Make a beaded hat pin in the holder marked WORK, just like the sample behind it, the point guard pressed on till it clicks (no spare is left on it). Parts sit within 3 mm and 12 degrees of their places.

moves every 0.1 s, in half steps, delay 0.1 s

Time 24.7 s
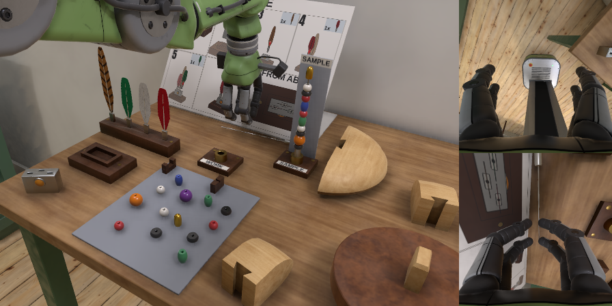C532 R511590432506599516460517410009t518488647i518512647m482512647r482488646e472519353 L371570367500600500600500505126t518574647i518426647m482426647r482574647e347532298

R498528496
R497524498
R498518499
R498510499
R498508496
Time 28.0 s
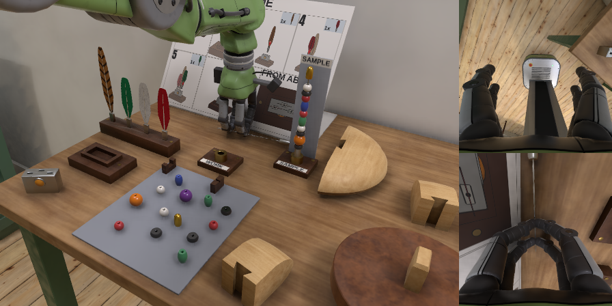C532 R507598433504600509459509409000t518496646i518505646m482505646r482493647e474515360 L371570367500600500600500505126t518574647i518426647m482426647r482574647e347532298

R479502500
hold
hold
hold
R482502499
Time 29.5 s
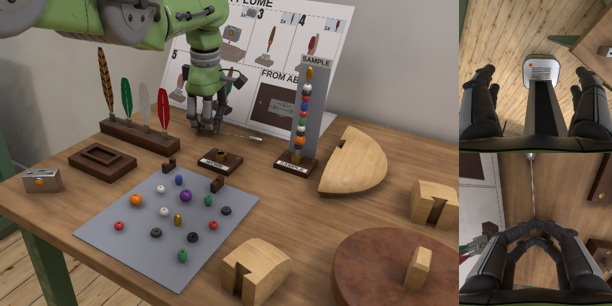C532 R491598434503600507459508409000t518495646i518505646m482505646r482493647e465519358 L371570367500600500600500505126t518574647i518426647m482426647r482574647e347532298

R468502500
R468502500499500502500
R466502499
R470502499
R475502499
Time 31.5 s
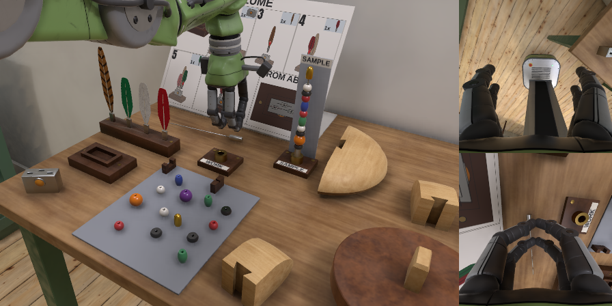C532 R504590422509600497461501408000t518495646i518506647m482505646r482494647e468518353 L371570367500600500600500505126t518574647i518426647m482426647r482574647e347533298

R517498487497500498500
hold
R500498496
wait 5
R497498498
hold
hold
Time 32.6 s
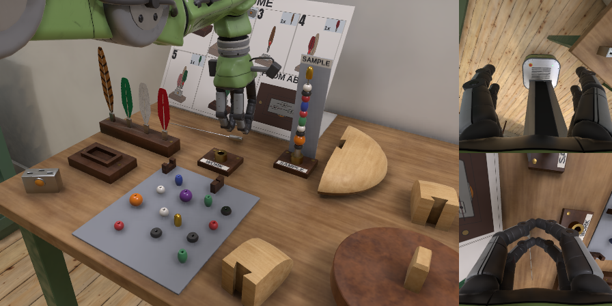C532 R508590420510599496461500408000t518495646i518506647m482505646r482494647e470517353 L371570367500600500600500505126t518574647i518426647m482426647r482574647e347533298

hold
Rt500508497i500486494m500487494r500513494
Rt500490504i500506503m500507503r500494503
Rt500464508i500533507m500531507r500466507
Rt500442503i500557503m500560503r500443503
Rt500447498i500558498r500442498
Rt500464493i500540494m500538496r500460494
Rt500485495i500521494m500522494r500479494
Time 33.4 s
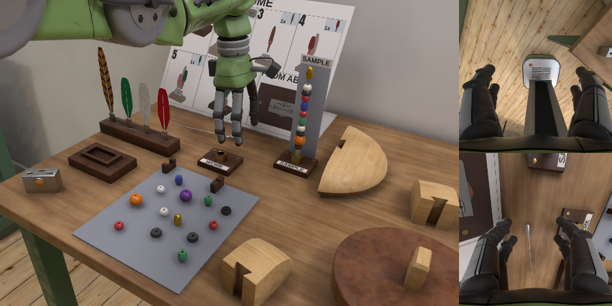C532 R508590420510599496461500408093t518444652i518553653m482552653r482447653e470517353 L371570367500600500600500505126t518574647i518426647m482426647r482574647e347533298

Rt500493498
Rt500497499m500507497
Rt500502499i500500499m500500498r500500499
Rt500507499i500493499m500493499r500507499
Ri500491500m500491500r500505500
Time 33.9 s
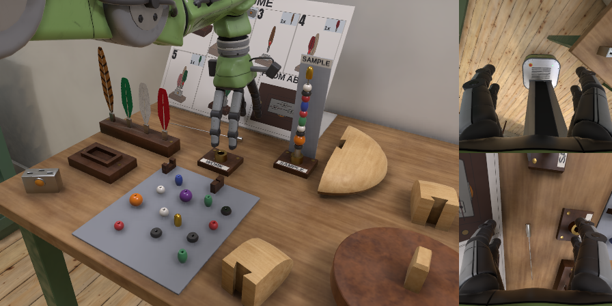C532 R508590420510599496461500408126t518428647i518573647m482573647r482427647e470517353 L371570367500600500600500505126t518574647i518426647m482426647r482574647e347533298

Ri500496500m500496500r500505500
Rt500502500i500497500m500497500r500504500
hold
Rt500499501m500497501r500502501
Rt500504502i500491502m500491502r500508502
Rt500503500i500498500m500498500r500503500
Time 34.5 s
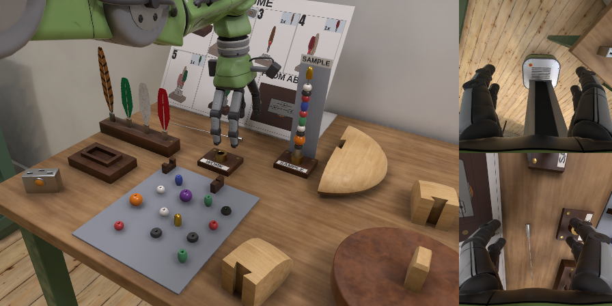C532 R508590420510599496461500408113t518435647i518564647m482563647r482436647e470517353 L371570367500600500600500505126t518574647i518426647m482426647r482574647e347533298

Rt500509499i500493499m500494499r500507499
Rt500509499i500494499m500494499r500507499
Rt500501500i500496500m500496500r500503500
Rt500496500i500500499m500500499r500500499
Rt500501500i500498500m500498500r500502500
hold
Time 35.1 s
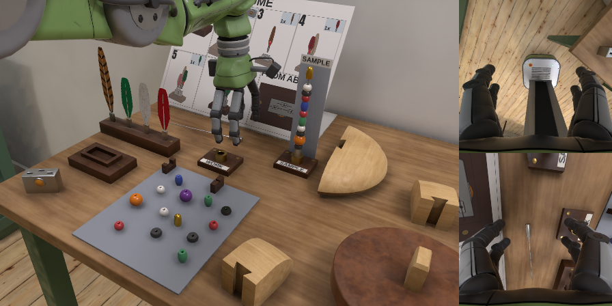C532 R508590420510599496461500408098t518442647i518555647m482555647r482445647e470517353 L371570367500600500600500505126t518574647i518426647m482426647r482574647e347533298

Ri500499500m500499500r500501500
Rt500505500i500492500m500492500r500508500
Rt500501500i500499500m500499500r500501500
Rt500503500i500496500m500496500r500505500
R498498499t500499500r500501500
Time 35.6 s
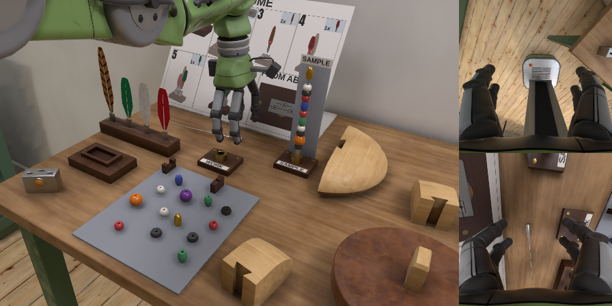C532 R508590420510599496461500408087t518447647i518550647m482550647r482450647e470517353 L371570367500600500600500505126t518574647i518426647m482426647r482574647e347533298

R500498500t500505500i500493500m500494500r500507500
R501498503t500510497i500488492m500489493r500511492
R502498504t500512494i500488490m500489491r500512490
R501498505t500510493i500488485m500488486r500512485
R502500504t500507492i500489490m500489489r500511490
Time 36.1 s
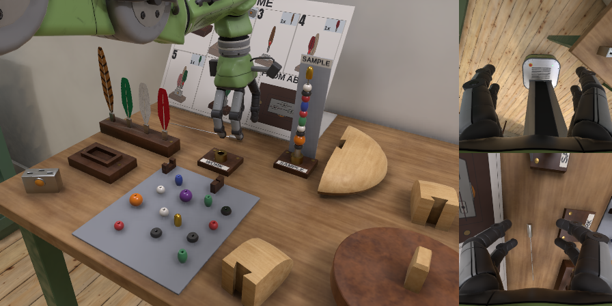C532 R508590421510599496461500408066t518456644i518538641m482540642r482461641e470517354 L371570367500600500600500505126t518574647i518426647m482426647r482574647e347533298

R503498506t500510489i500489493m500489492r500511493
R503498506t500510491i500490498m500490497r500510498
R502498504t500508494i500489499m500490499r500510499
R501500503t500505498i500495500m500490500r500505500
R501498503t500505499i500495500m500495500r500505500
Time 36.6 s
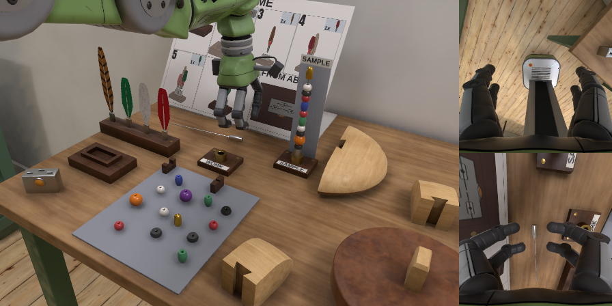C532 R509591423510599495461500408036t518471631i518523631m482524631r482477631e471515356 L371570367500600500600500505126t518574647i518426647m482426647r482574647e347533298

Rt500506500i500496500m500495500r500505500
Rt500506500r500504500
Rt500505500m500498500
Rt500505500
Rt500505500
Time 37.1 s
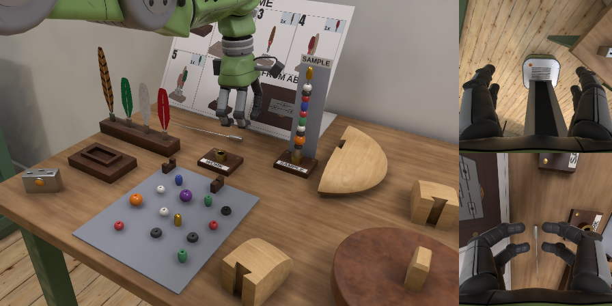C532 R510591424510599496461500408022t518479631i518517631m482517631r482483631e472514357 L371570367500600500600500505126t518574647i518426647m482426647r482574647e347533298

R498500496t500501499i500497499m500497499r500503499e498514499
R498512496501498498500t500502500i500500501m500499500r500501500e498518499
R498526496i500501500m500501500r500500501
R498530496499500497500i500501500m500501500r500499500
R498532496498500496500r500499500
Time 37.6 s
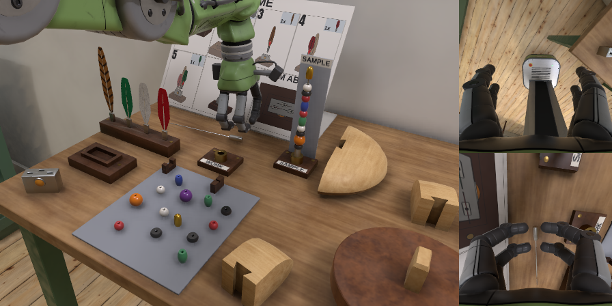C532 R510594423510599496462500408017t518483630i518516631m482515630r482484630e472517357 L371570367500600500600500505126t518574647i518426647m482426647r482574647e347533298

R499526497
R499522497
R498514496501500498500
R498508496
hold
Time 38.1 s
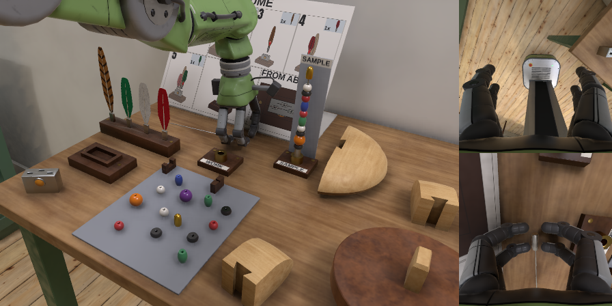C532 R510601423512599495461500408017t518484631i518516630m482516630r482484631e472518358 L371570367500600500600500505126t518574647i518426647m482426647r482574647e347533298

R498498499501500498500
Rt500501500i500499500m500499500r500501500
R498498496t500505500i500495500m500495500r500505500
hold
Rt500505500i500495500m500495500r500505500
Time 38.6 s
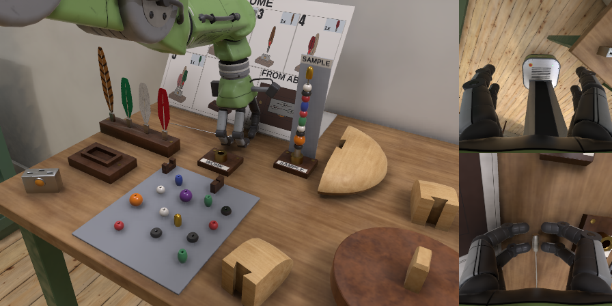C532 R510602423513599495462500408016t518484631i518516630m482516630r482484630e471518358 L371570367500600500600500505126t518574647i518426647m482426647r482574647e347533298

Rt500503500i500495500m500495500r500505500
Rt500503500i500495500m500501500r500500499
Rt500503500i500495501m500501500r500499500
Rt500504500i500495500r500499499
Rt500504500
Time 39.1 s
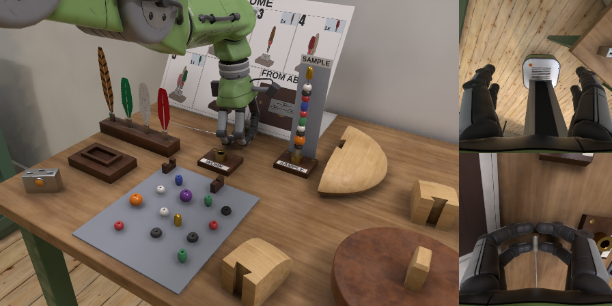C532 R510602423513599495462500408002t518491631i518508630m482513631r482487631e471518358 L371570367500600500600500505126t518574647i518426647m482426647r482574647e347533298

Rt500500499i500499499m500498499r500502499
Rt500501498i500496497m500495498r500505498
Rt500503496i500493495m500492496r500508496
hold
hold
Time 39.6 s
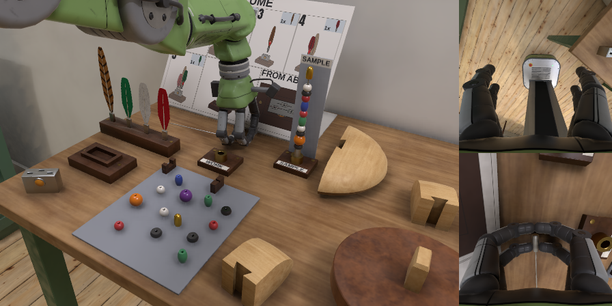C532 R510602423513599495462500408000t518493630i518505630m482512630r482488630e471518358 L371570367500600500600500505126t518574647i518426647m482426647r482574647e347533298

Ri500494497
R498488499
R497472498
R497458494500502500500
R496454486500508500500
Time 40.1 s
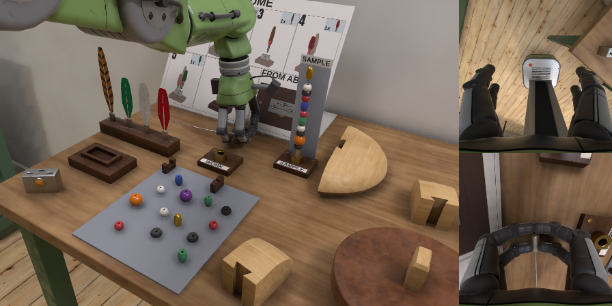C532 R510599423513599495462501408000t518493629i518505630m482511630r482488630e471518357 L371570367500600500600500505126t518574647i518426647m482426647r482574647e347533298

R495458476500518500500
R494474466500530500500
R493486461499536502500
R491490460499538502500
R490490462500538500500
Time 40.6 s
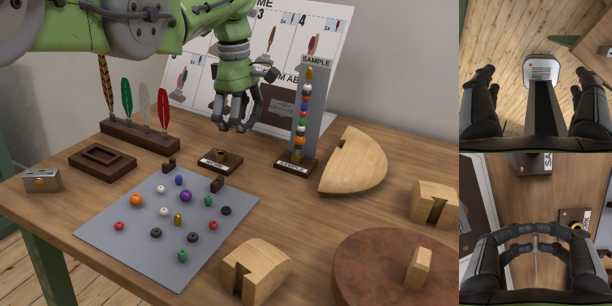C532 R509591417511599493444501417000t518493629i518504630m482511630r482488630e469521351 L371570367500600500600500505126t518574647i518426647m482426647r482574647e348533298

R487492462500538500500
R486494464499536502500
R485496466501536503500
R484496468502536501500
R483496469502538501500
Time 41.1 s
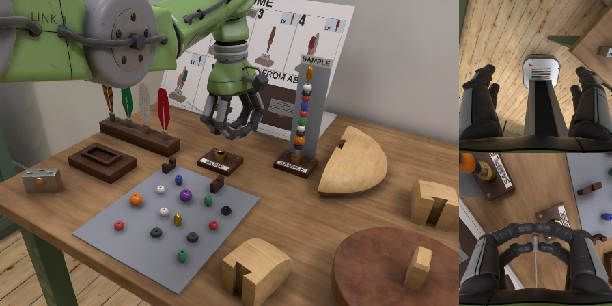C532 R506590408508599491421501439000t518493629i518504630m482511630r482488630e467526343 L371570367500600500600500505126t518574647i518426647m482426647r482574647e348533298

R483496469502536501500
R483498469503536502500
R480498470502536504500
R481498473501538503500
R482498476502538501500
